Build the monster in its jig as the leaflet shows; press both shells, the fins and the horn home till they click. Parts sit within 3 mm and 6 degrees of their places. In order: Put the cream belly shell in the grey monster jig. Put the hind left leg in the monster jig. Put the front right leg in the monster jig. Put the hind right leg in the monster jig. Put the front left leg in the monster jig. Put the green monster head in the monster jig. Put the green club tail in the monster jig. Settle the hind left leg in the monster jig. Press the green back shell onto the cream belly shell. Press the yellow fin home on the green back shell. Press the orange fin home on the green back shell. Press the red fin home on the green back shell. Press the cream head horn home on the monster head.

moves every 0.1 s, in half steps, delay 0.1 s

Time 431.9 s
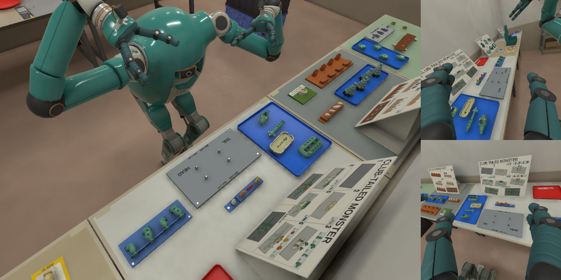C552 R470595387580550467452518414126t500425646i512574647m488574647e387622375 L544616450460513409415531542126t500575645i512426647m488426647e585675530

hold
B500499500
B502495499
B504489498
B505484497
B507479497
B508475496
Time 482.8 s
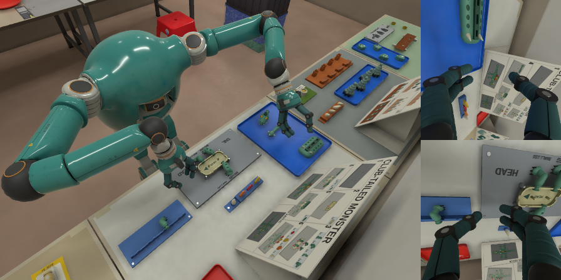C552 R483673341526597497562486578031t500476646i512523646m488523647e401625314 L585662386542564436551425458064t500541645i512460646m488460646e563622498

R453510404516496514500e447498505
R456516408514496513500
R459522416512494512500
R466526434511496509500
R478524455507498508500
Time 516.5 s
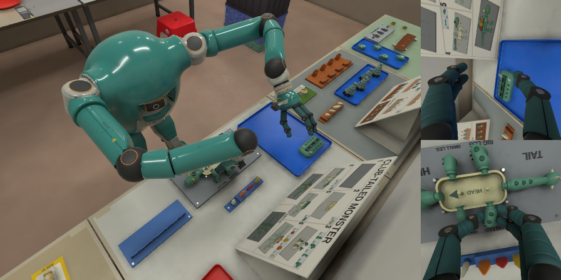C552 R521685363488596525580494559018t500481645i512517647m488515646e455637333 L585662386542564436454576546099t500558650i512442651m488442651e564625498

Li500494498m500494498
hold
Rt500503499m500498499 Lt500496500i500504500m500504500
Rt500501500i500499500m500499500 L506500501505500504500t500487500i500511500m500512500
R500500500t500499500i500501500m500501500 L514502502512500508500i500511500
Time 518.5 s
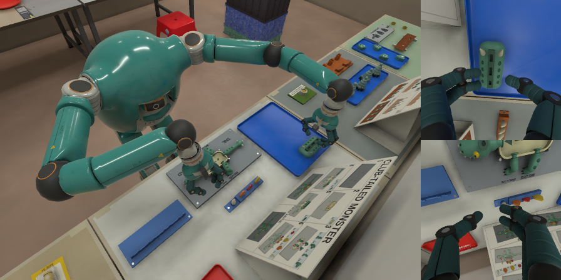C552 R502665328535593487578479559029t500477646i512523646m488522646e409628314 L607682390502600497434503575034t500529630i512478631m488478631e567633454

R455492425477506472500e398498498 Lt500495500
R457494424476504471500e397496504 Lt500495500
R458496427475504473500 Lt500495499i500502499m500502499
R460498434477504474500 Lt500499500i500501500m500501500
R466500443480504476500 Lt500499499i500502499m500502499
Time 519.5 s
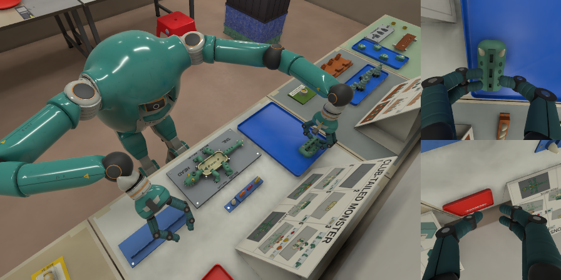C552 R487662300564565459572469562029t500477646i512523646m488522646e375627318 L608683391502600498434503575025t500521629i512480630m488480630e567633454

hold
L504514502
L505526502498500499500
R500500500 L504530502
L503524499
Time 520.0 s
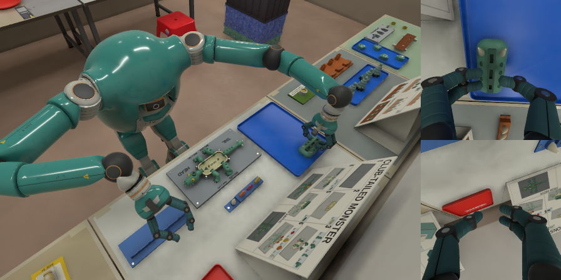C552 R487662300564565459572468562029t500477646i512523646m488522646e375627318 L608687391502600498434503575025t500521629i512480630m488479630e567635455

L500514500
hold
hold
Lt500496500i500504500m500504500
Li500505500
Lt500496500m500504500
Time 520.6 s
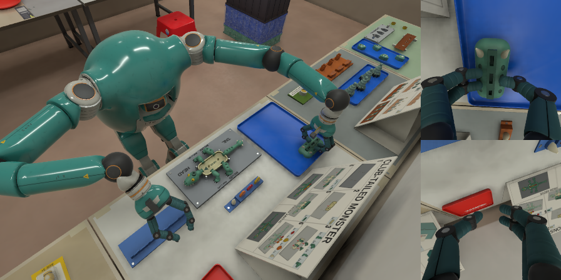C552 R487662300564565459572468562029t500477646i512523646m488522646e375627318 L609690391503600498434503575021t500520629i512481630m488481630e567636455

Lt500497500i500505500m500504500
Li500505500m500504500
Lt500497500i500505500m500504500
Lt500497500i500505500m500504500
Lt500497500i500499500m500504500
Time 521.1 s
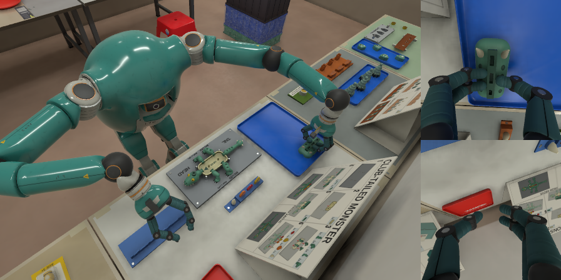C552 R487662300564565459572468562029t500477646i512523646m488522646e375627318 L609689391503600498434504575011t500515629i512487631m488487630e567636455

Lt500501500m500502500
Lt500500499i500502499m500501499
Lt500498498i500505498m500502498
hold
L500500500t500497499m500502499
L500490500i500503499
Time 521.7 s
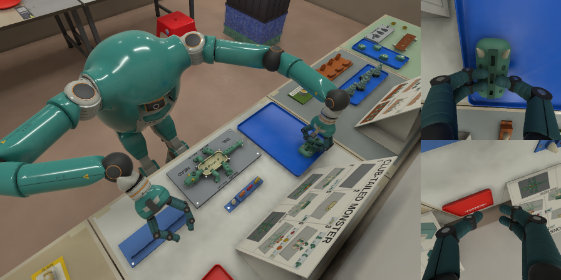C552 R487662300564565459572468562029t500477646i512523646m488522646e375627318 L609689391503600498434503575009t500515628i512488630m488488630e567636455

L498478499t500497499
L490466498m500503499
L478458495
L453452488
L429452483
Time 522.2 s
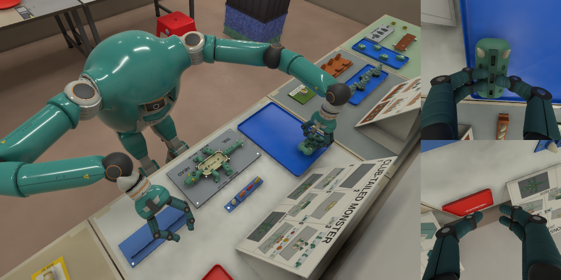C552 R487662300564565459572468562029t500477646i512523646m488522646e375627318 L605682390503600497434504575009t500515629i512489630m488489630e567633456

L412462480e501478512
L404470479501498503500
L401478477
L399484476
L399486476
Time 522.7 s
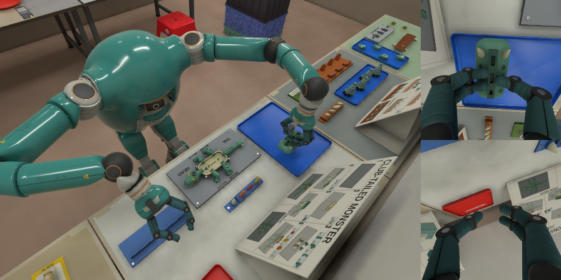C552 R487662300564565459572468562029t500477646i512523646m488522646e375627318 L580673384502600498434503575009t500515629i512489630m488489630e567629458

L399490476
L399494476
L397496476
L399498476
L400500475
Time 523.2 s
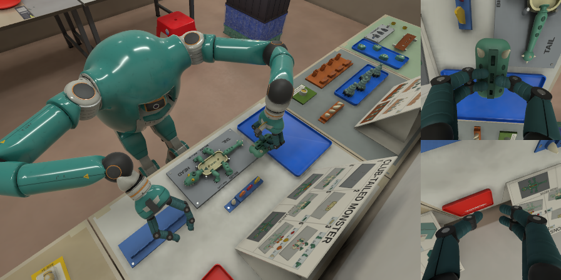C552 R487662300564565459572468562029t500477646i512523646m488522646e375627318 L550671377502600498434503575009t500515629i512489630m488489630e565628449

L400502475
L399504476e478492446
L399508476e476494445
L401512477500500500500
L409516479
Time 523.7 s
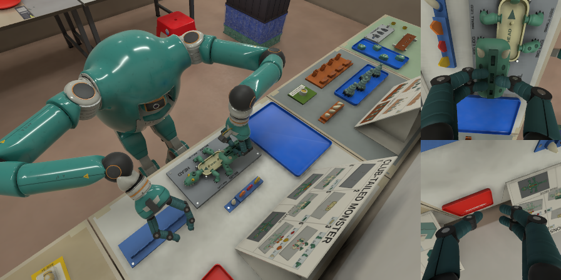C552 R487663300564565459572469562029t500477646i512523646m488522646e375628318 L522673370502600498434503575009t500515629i512489630m488489630e559628434

L421514480
L447524487
L473524492
L490516498
hold
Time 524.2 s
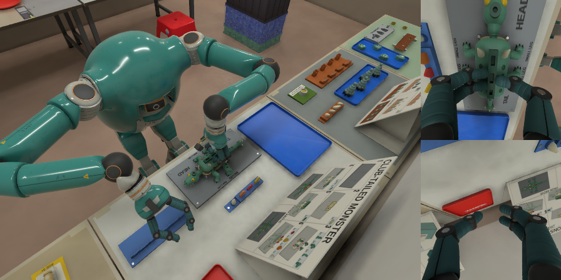C552 R487662300564565459572468562029t500477646i512523646m488522646e375628318 L510678367502600498434503575009t500515629i512489630m488489630e554630426

hold
hold
L501502498501500503500
L502504496503500503500
L502504496505500504500
L501506498505500504500
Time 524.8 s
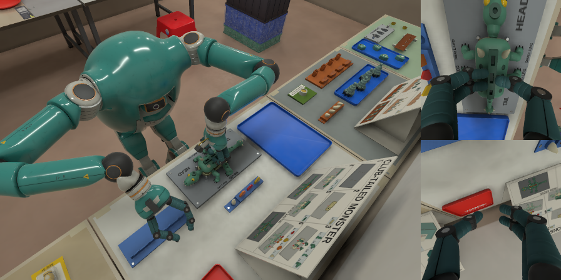C552 R487662300564565459572468562029t500477646i512523646m488522646e375628318 L510679367500600500434500575009t500515629i512489630m488489630e554631426

L500512500
L500518500
L500520500
L500518500
L500518500
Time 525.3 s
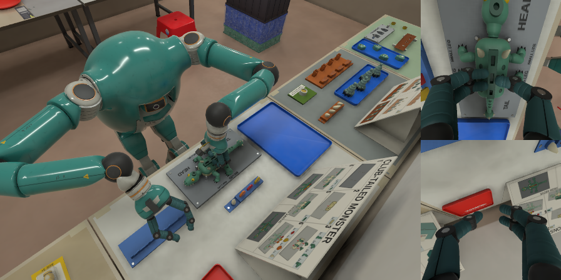C552 R487662300564565459572468562029t500477646i512523646m488522646e375628318 L510682367499600501434499575009t500515629i512489630m488489630e554634426

L500522500
L500528500
L500532500
L499532502
L499528502
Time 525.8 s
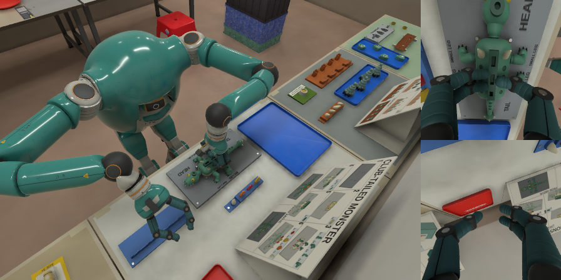C552 R487662300564565459572468562029t500477646i512523646m488522646e375628318 L510683366499600499433500575009t500515626i512489628m488489627e554634426

L499518502
L499506502
L499498502
L499490502
L500490500t500496499i500504499
L500494500m500503499
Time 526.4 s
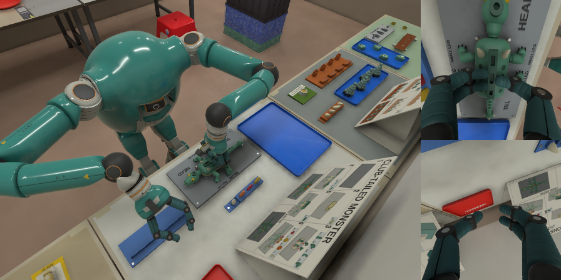C552 R487662300564565459572468562029t500477646i512523646m488522646e375628318 L509682367499600501434498575009t500515629i512488630m488488630e554634426

Lt500498499
hold
Lt500498499i500503499m500502499
Lt500499500i500501500m500501500
L499498502t500501500i500499500m500499500
Lt500502500i500497500m500497500
L499496502t500504500i500496500m500496500
L502482501t500505500i500494500m500494500
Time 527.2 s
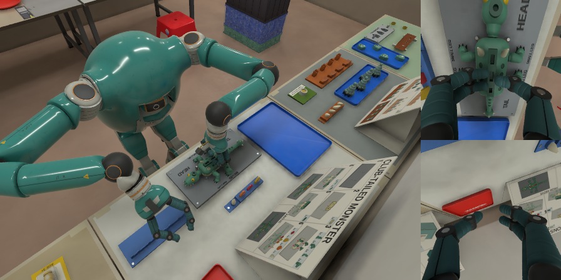C552 R487662300564565459572468562029t500477646i512523646m488522646e375628318 L509681367499600501434498575009t500515629i512488630m488488630e554633426

L505468498497500501500i500495500
L519466493491500509500i500496500
L534472487484500517500m500498500
L551480479479500523500t500500501m500499501
L559486476475500526500t500500501m500499501
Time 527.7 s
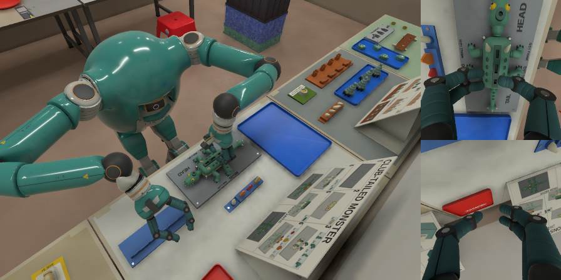C552 R487662300564565459572468562029t500477646i512523646m488522646e375628318 L513674365492600494434499575020t500519629i512482630m488483630e557631430

L562492473473500525500
L562496473473500525500
L562502473474498528500
L561508471474498528500
L563514471473500525500
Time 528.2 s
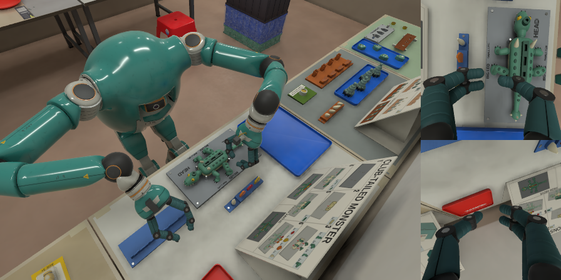C552 R487662300564565459572468562029t500477646i512523646m488522646e375628318 L529672358469591471433500574021t500520630i512482630m488482631e564639444

L562518473473500525500
L557526475474498523500
L549534478477498522500
L533534484484498517500e496534509
L520532489489498510500e497522507
